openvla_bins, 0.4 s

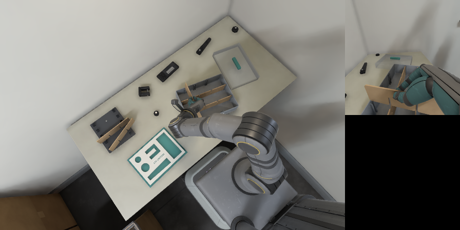R 91 -75 936, -17 -45 88, 97 -25 7, 0, tips 13 31 104, 14 43 105, 6 37 57. Base. Camera 992, -3 -31 -95

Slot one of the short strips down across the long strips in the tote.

128 130 137 128 128 128 1 128 128 128 128 128 128 128 128 128 128 128 128
